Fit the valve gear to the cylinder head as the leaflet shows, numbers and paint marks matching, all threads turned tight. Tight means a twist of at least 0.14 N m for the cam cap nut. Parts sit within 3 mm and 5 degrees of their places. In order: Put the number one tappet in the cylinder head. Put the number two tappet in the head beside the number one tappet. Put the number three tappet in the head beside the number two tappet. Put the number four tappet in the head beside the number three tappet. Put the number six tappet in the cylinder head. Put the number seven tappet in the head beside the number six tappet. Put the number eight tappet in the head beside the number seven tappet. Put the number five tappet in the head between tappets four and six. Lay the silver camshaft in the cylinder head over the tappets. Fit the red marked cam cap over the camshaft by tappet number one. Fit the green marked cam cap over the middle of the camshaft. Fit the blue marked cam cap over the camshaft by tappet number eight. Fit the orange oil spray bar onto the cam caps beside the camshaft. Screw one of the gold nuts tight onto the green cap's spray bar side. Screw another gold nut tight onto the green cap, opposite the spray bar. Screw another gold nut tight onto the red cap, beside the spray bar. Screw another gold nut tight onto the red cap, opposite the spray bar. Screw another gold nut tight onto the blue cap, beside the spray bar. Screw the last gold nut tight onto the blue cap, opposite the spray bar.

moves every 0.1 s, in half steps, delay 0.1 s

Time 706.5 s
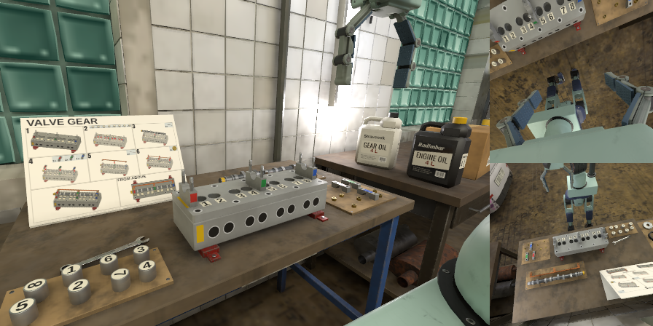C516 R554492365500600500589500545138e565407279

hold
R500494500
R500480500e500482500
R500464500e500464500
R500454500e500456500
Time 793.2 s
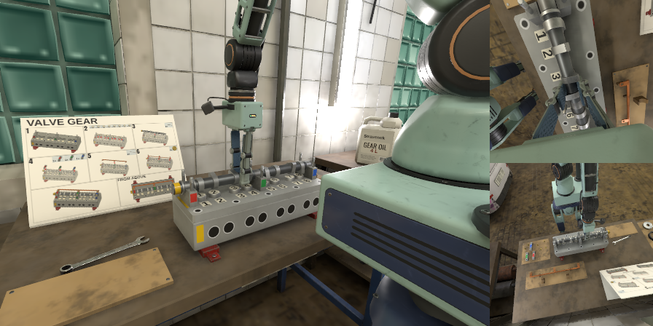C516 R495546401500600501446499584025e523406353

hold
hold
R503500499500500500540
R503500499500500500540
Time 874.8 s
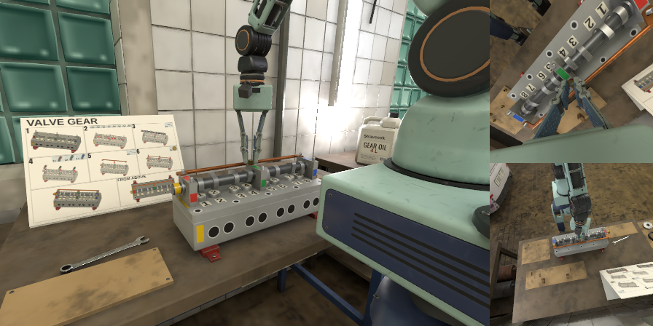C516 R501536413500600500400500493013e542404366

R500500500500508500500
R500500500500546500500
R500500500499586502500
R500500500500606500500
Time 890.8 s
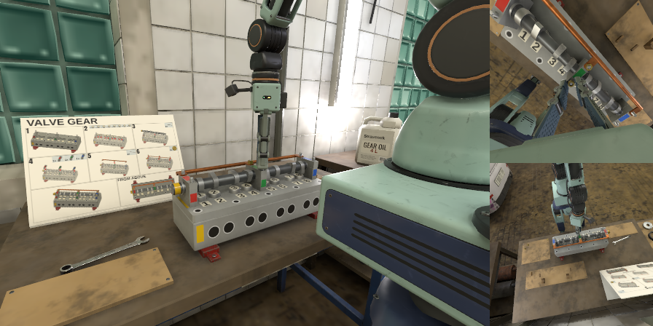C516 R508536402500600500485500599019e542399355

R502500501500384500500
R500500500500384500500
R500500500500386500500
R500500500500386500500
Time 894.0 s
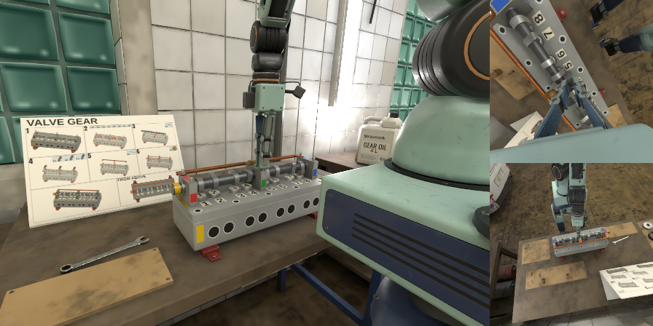C516 R508536402500600500518500402013e529402345

R498502499500608500510
R498502499500568500506
hold
hold
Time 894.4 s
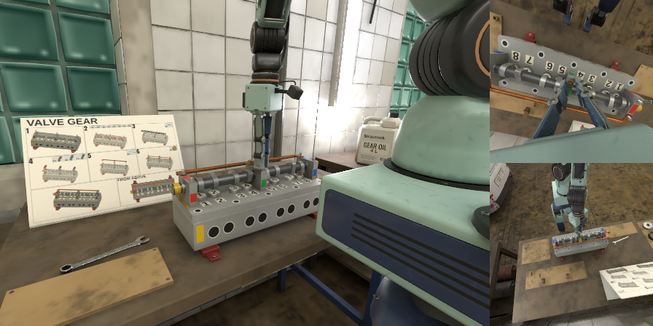C516 R508536402500600500457500410019e523404341

hold
R500500500500500500500
hold
hold
R500500500500452500500
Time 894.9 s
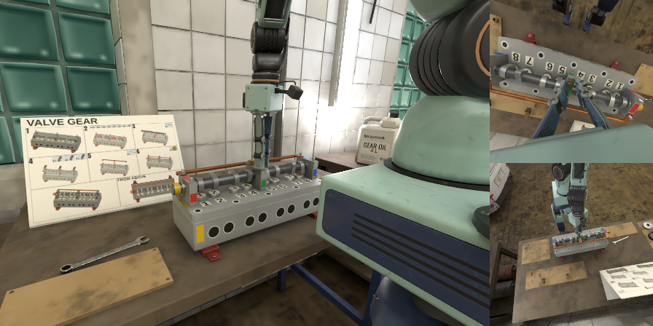C516 R508536402500600500457500410019e523404341

R500500500500402500500
R502498501500384500500
R502498501500384500500
R500500500500384500500
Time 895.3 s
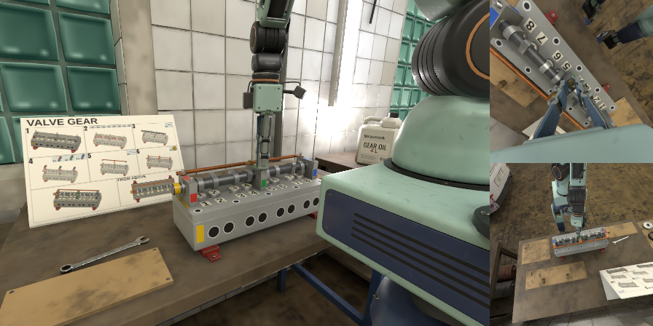C516 R508536402500600500524500403019e528402344

R500500500500386500500
R500500500500384500500
R500500500500384500500
R500498500499384502500
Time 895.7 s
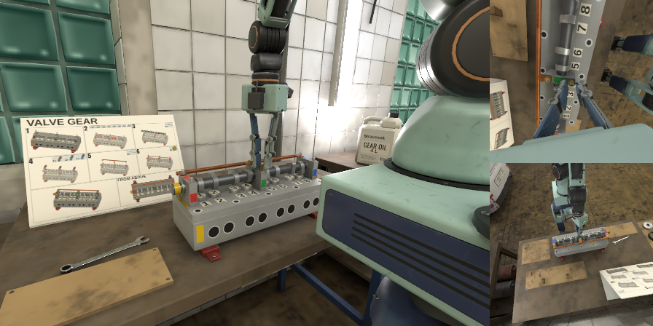C516 R508536402501600500590500455019e533401348

R500500500499384502500
R500500500500384500500
R500500500500386500500
R500500500500386500500
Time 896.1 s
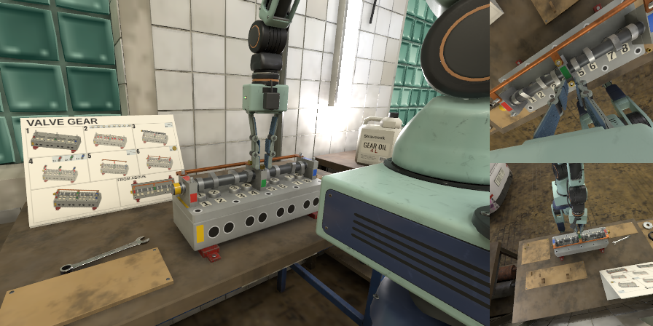C516 R508536402500600500592500540019e538400351

R500500500500384500500
R500500500500384500500
R500500500500384500500
R500500500500386500500e510500506
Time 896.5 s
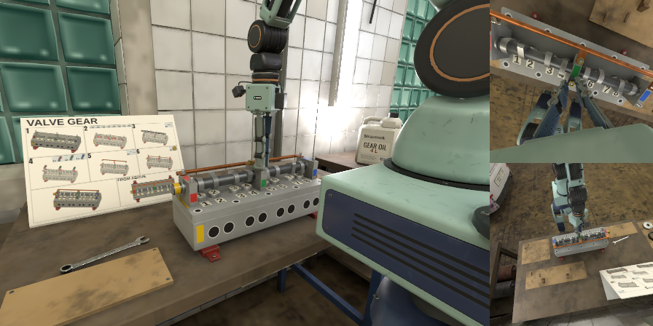C516 R508536402500600500528500596019e541399354

R500500500500384500500
R500500500500384500500
R502500501500384500500
R500500500500384500500
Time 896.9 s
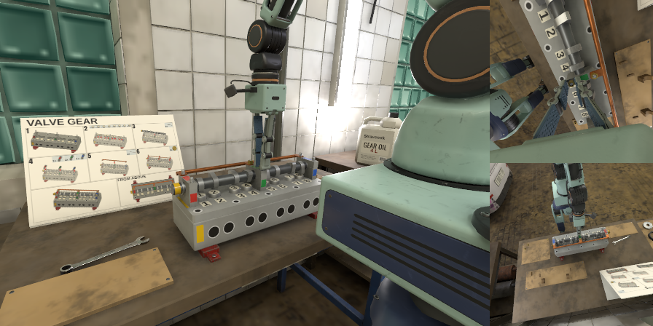C516 R508536402500600500445500584019e544400356

R500500500500384500500
R500500500500384500500
R500500500500392500489
R500500500500432500500
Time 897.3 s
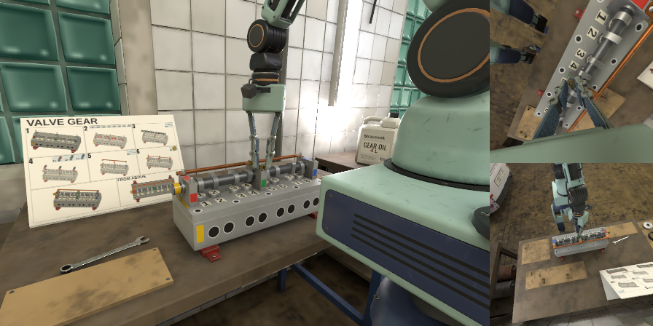C516 R508536402500600500401500512019e547400359

hold
hold
R500500500500508500500
R500500500500548500500
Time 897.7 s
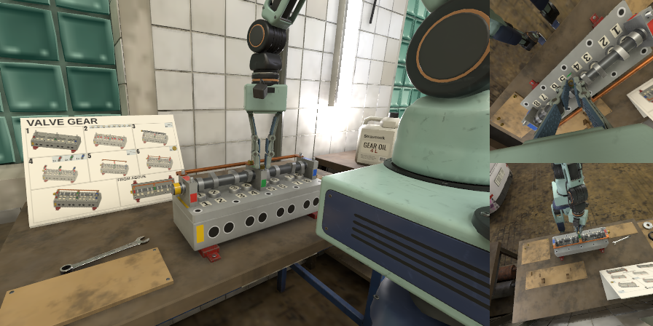C516 R508536402500600500400500493013e549400360

R500500500500592500500
R500500500500614500500
R500500500500616500500
R498500499500616500500
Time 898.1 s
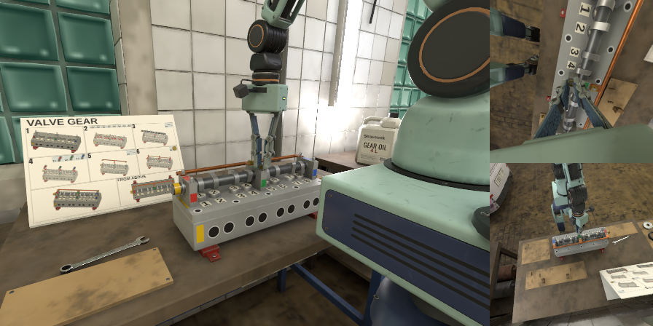C516 R508536402500600500418500557013e547400358

R498500499500614500500
R498500499500616500500e480500485
R498500499500616500500
R498500499500616500500
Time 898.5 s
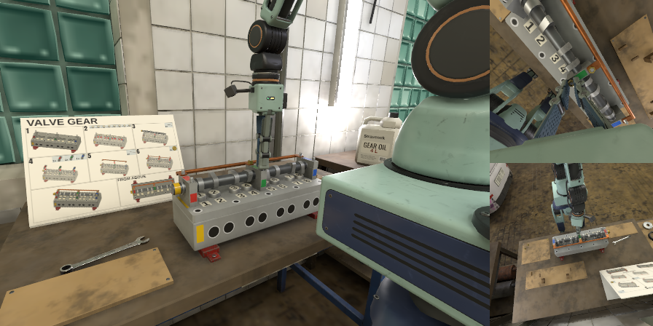C516 R508536402500600500490500600012e543400355

R498500499500616500500
R498500499500616500500
R498500499500616500500
R498500499500614500500
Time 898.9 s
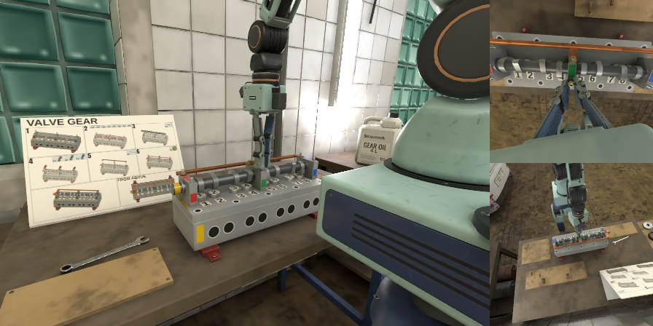C516 R508536402500600500562500578012e540400353

R498500499500616500500
R498500499500614500500
R498500499500614500500e476504484
R498500499500616500500
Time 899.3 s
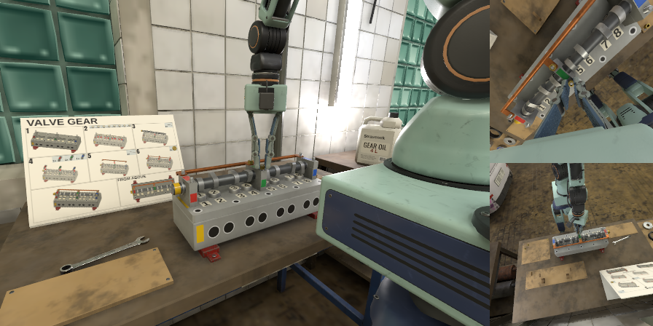C516 R508536402500600500600500492012e536400351

R498500499500616500500
R498500499500616500500
R498500499500614500500
R498500499500616500500
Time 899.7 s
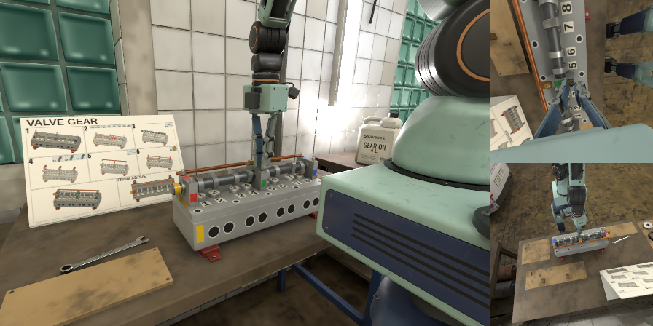C516 R508536402500600500558500419013e531401347

R498500499500616500500
R498502499500616500500e466512477
R498500499500608500510
R498500499501568498506
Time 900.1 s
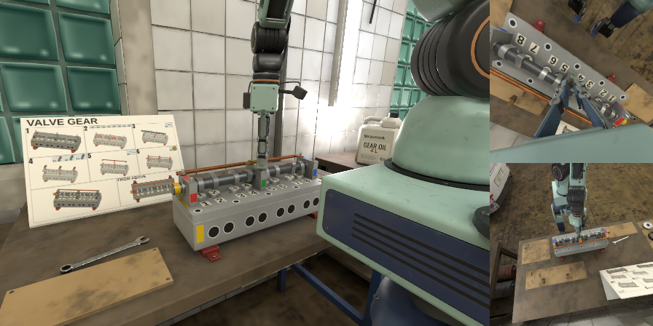C516 R508536402500600500486500401013e525403343

hold
R502502501500502500500
R502502501500492500500
R502500501500452500500
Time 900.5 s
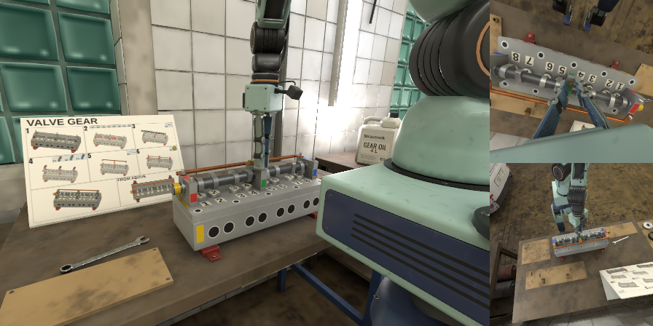C516 R508536402500600500458500409019e523404341

R500498500500408500500
R500500500500388500500
R500500500500384500500
R500500500500382500500
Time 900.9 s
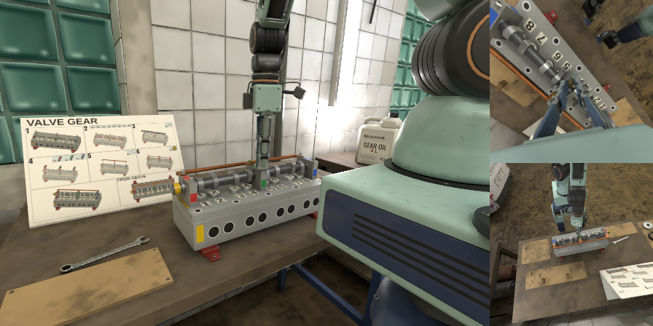C516 R508536402500600500523500403019e527402344

R500498500499384502500
R500500500499386502500
R500500500500386500500
R500500500500384500500
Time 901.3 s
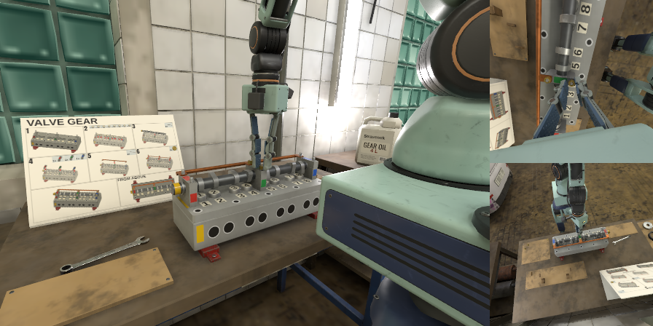C516 R508536402500600500589500455019e533401348

R500500500500384500500
R502500501500384500500
R500500500500384500500
R500500500500384500500
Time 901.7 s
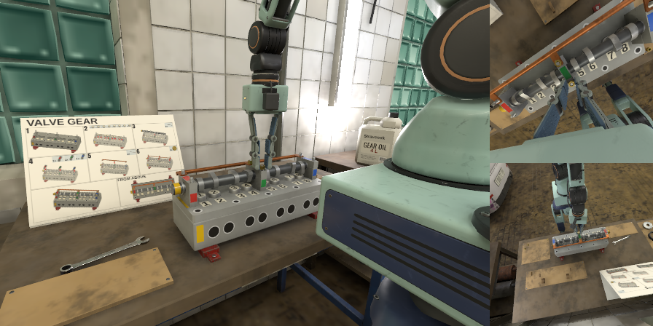C516 R508536402500600500596500529019e537400351

R500498500500384500500
R500498500500384500500
R500500500500384500500
R500502500500384500500
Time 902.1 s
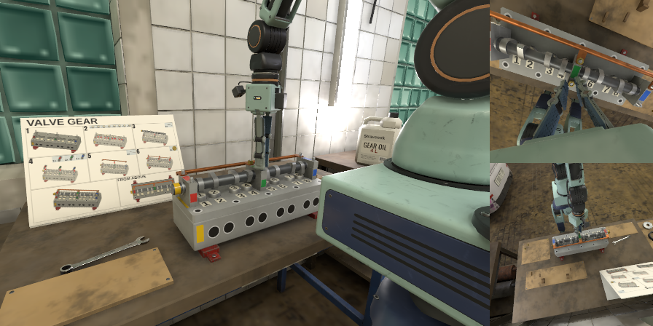C516 R508536402500600500528500596019e541400354

R500500500500384500500
R500500500500384500500
R500500500500384500500
R500500500500384500500e510500508
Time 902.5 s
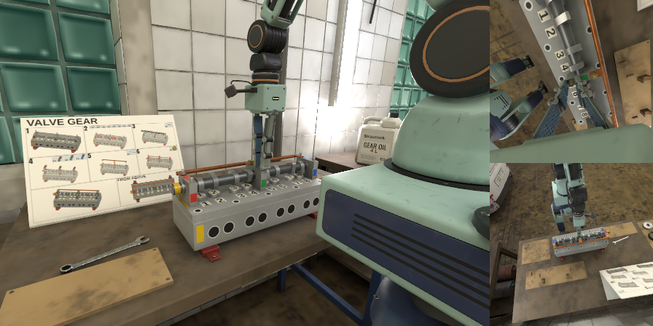C516 R508536402500600500444500583019e544400357

R502500501500386500500
R501500498500386500500
R500500500500392500489
R500500500500432500500
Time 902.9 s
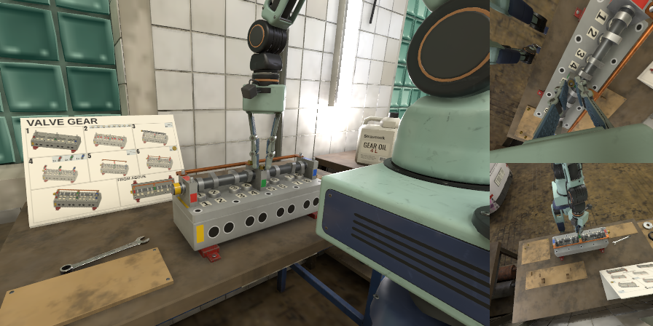C516 R508536402500600500401500512019e547400359

hold
R500500500500496500500
hold
hold
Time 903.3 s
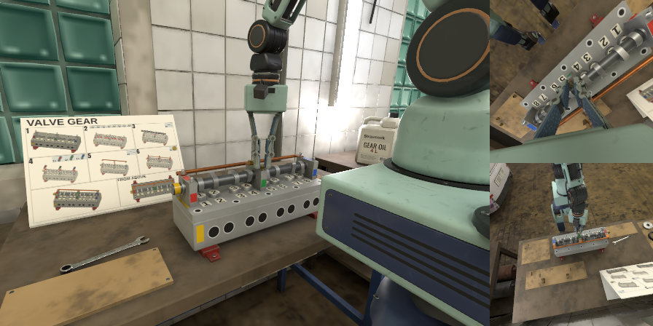C516 R508536402500600500400500492013e549400360

R500500500500550500500
R500500500500598500500
R500500500500614500500
R498500499500616500500
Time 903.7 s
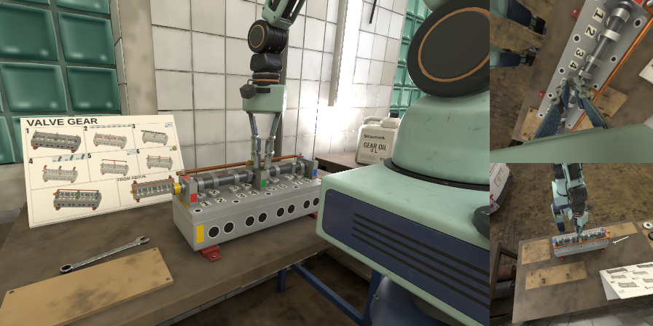C516 R508536402500600500407500538013e547400359

R498500499500614500500
R498500499500616500500
R498500499500616500500
R498500499500616500500
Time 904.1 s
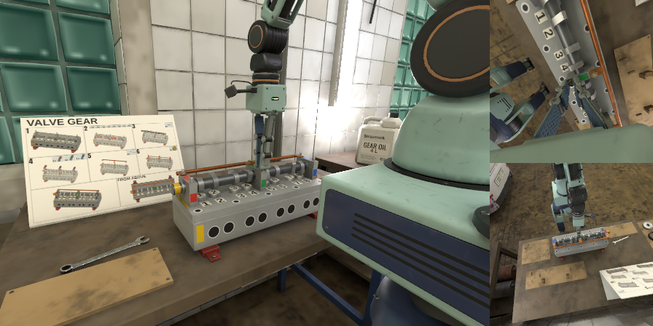C516 R508536402500600500469500595013e544399356

R498500499500616500500
R498500499499614502500e480502485
R498500499499616502500
R498500499500616500500
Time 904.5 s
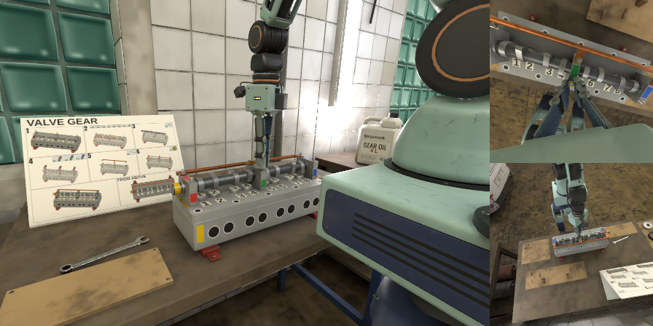C516 R509536402500600500553500585013e540400354

R498500499500614500500
R498500499500616500500
R498500499500616500500
R498500499500616500500
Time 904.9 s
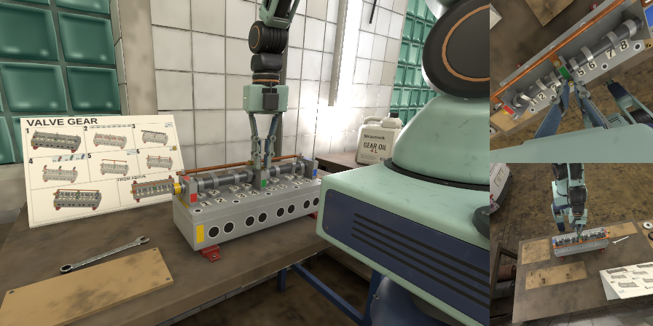C516 R508536402500600500599500514013e537400351

R498502499500616500500
R498502499500616500500
R498502499500614500500
R498502499500614500500e473508482
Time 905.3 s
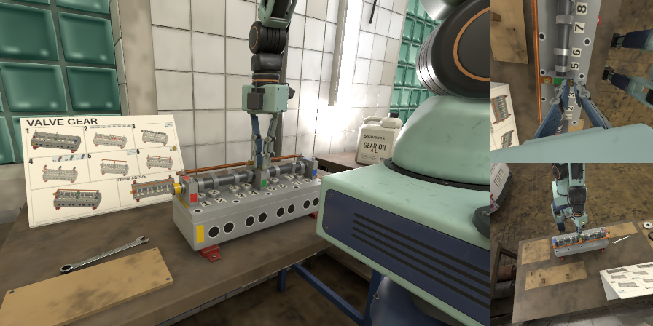C516 R508536402500600500574500433013e533401348

R498502499500616500500
R498502499500616500500
R498502499500616500500
R498502499500608500510
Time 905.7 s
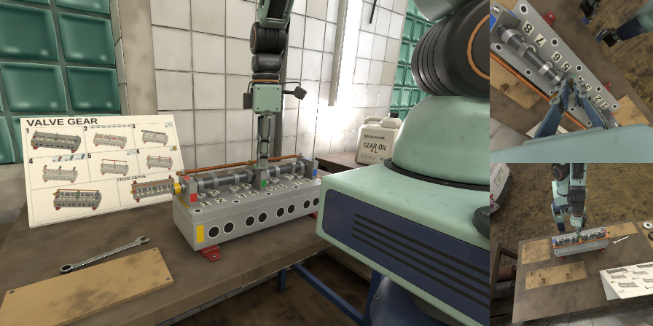C516 R508536402500600500496500400013e527402344

R498502499500566500506
R500502500500522500500
R502500501
R503500499500492500500
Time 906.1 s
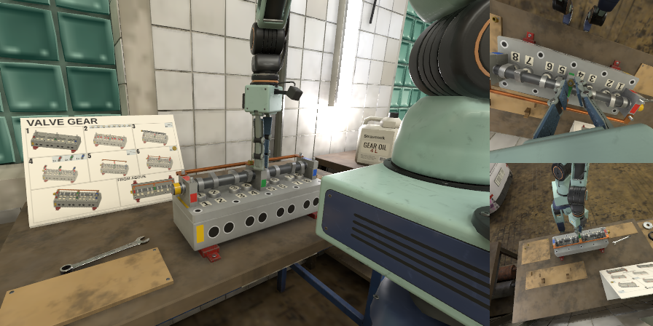C516 R508537402500600500457500410019e523404342

R501500498500452500500
R500500500500408500500
R502500501500386500500
R500498500500384500500
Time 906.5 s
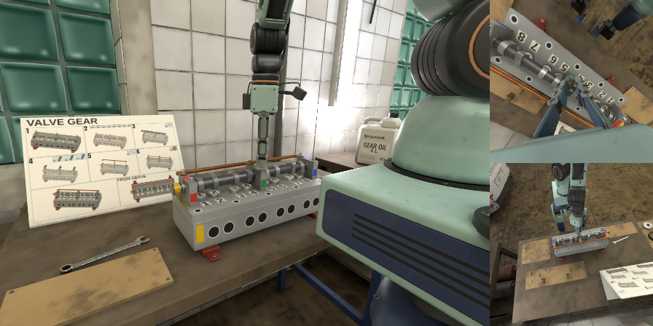C516 R508537402500600500502500400019e526403344

R500498500500384500500
R499500502500384500500
R500500500500386500500
R500500500500386500500
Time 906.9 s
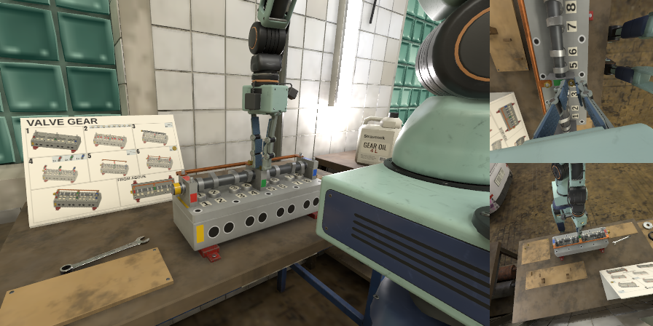C516 R508537402500600500578500438019e532401348

R500500500500386500500
R500500500500384500500
R500500500500384500500
R502500501500384500500
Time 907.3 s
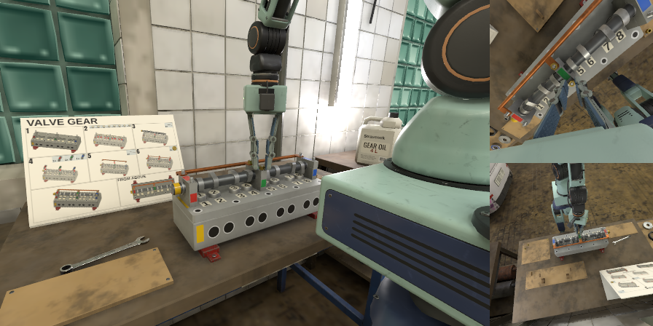C516 R508537402500600500598500519019e536400351

R502500501500384500500
R500500500500384500500e511500509
R500500500500386500500
R500500500500384500500
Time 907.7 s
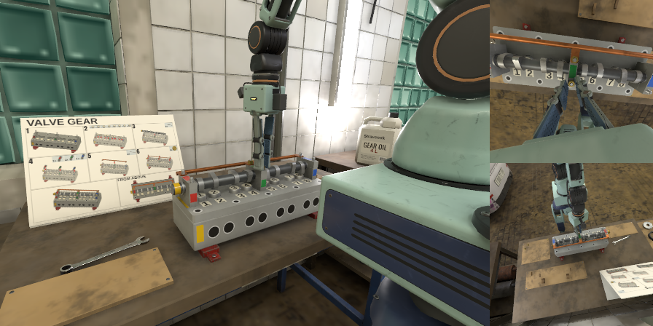C516 R508537402500600500548500588019e540400353

R500500500500384500500
R500500500500384500500
R500500500500386500500
R500500500500384500500
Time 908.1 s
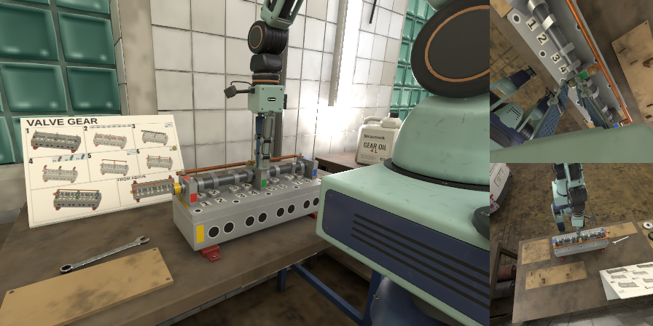C516 R508537402500600500464500593019e543400356

R500500500500384500500
R500500500500384500500
R500500500500384500500
R500500500500392500481
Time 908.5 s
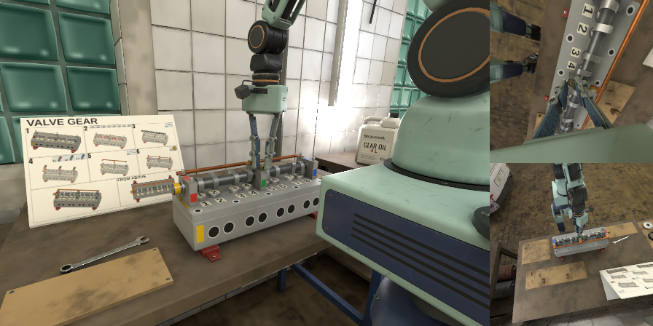C516 R508537402500600500405500532019e547400359

R500500500500432500500
hold
hold
R500500500500508500500
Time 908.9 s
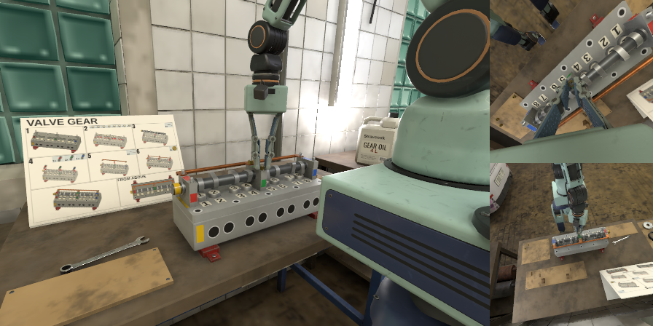C516 R508537402500600500400500492013e549400360

R500500500500546500500
R500500500500588500500
R500500500500606500500
R500500500500608500500
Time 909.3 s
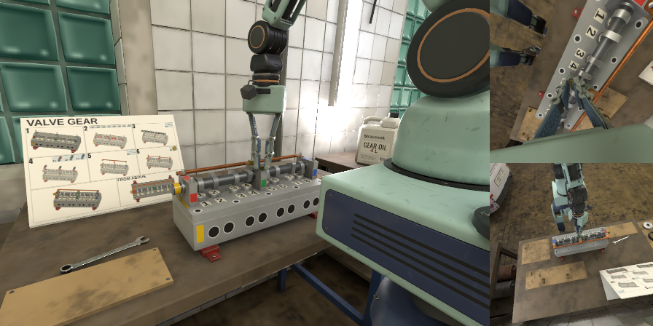C516 R508537402500600500406500535012e548400359

R500500500500610500500e478500485
R500500500500610500500
R500500500500608500500
R500500500500608500500
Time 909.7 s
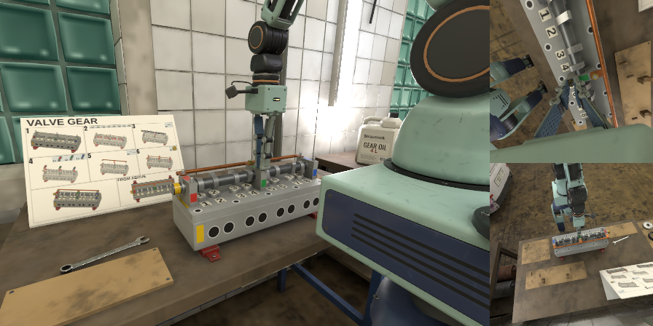C516 R508537402500600500462500592012e544400356

R500500500500608500500
R498500499500608500500
R498500499498610499500
R498500499498608499500
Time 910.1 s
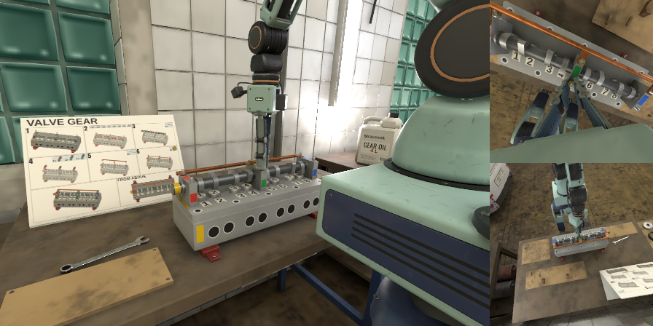C516 R508537402500600500542500591012e541400354

R498500499500608500500
R498500499500608500500
R498500499500608500500
R498500499500610500500
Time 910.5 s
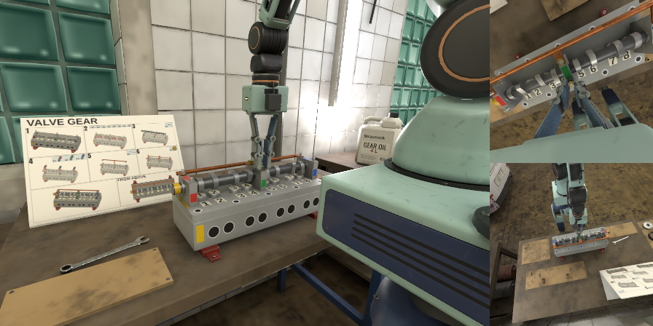C516 R508537402500600500591500541012e537400352

R498500499500610500500
R498500499500606500500e477504482
R498500499500598500500
R498500499500588500500
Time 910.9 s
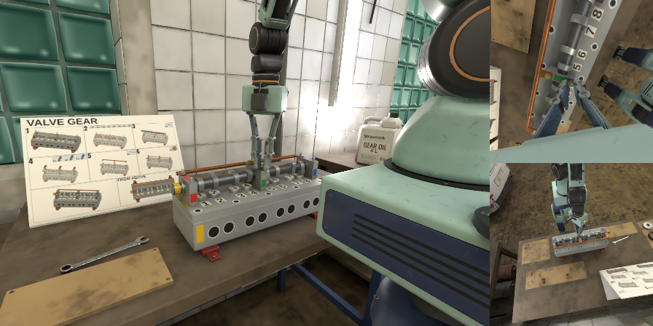C516 R508537402500600500588500453012e533401349

R498500499500574500500
R498500499500562500500
R498500499500552500500
R498500499500540500500
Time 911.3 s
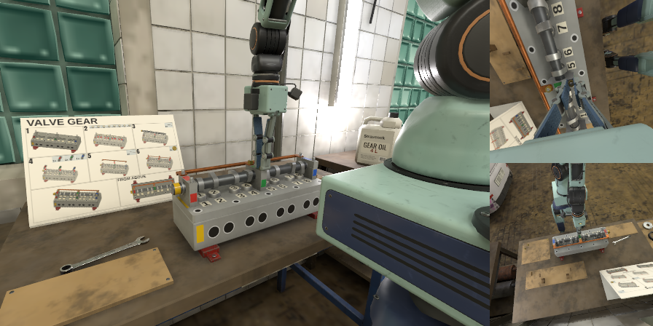C516 R508537402500600500552500415012e530402347

R498500499500530500500
R498500499500522500500
R498500499500512500500
hold
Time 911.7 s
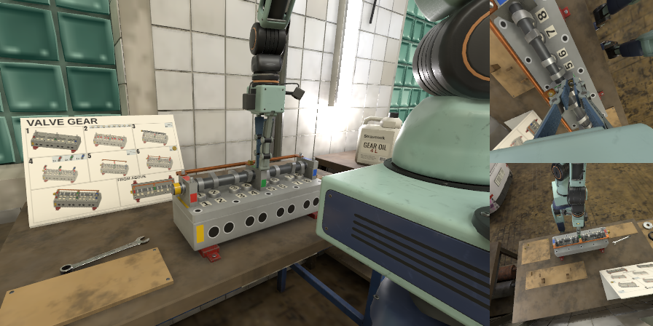C516 R508537402500600500535500406012e529402346

hold
R498500499500500500510
R498500499500500500508
hold
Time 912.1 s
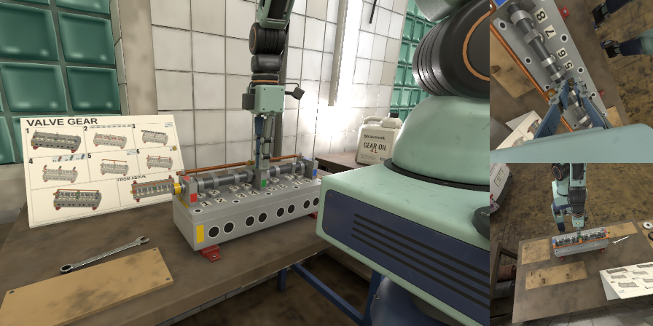C516 R508537402500600500533500406019e528402345

R502500501
R504496502
R509480504500494500500
R520464508500486500500
